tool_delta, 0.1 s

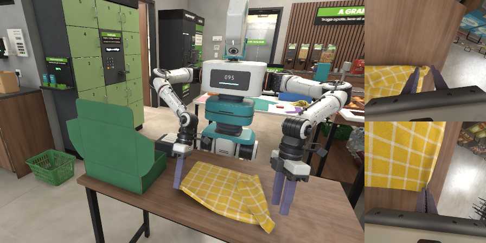R -10 517 632, -16 92 -37, -30 -40 -87, 2. L 323 475 489, -7 98 -17, 5 -17 -98, 39. Base. Camera 558, 1 36 93, 100 -2 0

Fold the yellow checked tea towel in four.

R500500500500500500499 L503495491501501484500 B500500500
